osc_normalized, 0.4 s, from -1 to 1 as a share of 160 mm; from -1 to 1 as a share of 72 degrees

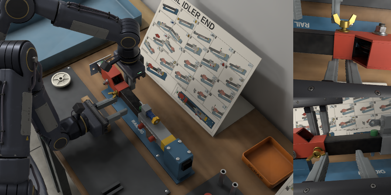R 482 -17 66, 100 1 -9, 1 -100 0, 49. L 557 30 78, 0 0 -100, 0 100 0, 12. Base. Camera 54 -800 1206, 36 52 -78, 82 -57 0

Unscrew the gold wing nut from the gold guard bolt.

[0.001, 0.163, 0.127, 0.000, 0.000, 0.000, 0.12, -0.001, -0.003, 0.001, 0.000, 0.000, 0.000, 1.00, 0.000, 0.000, 0.000]
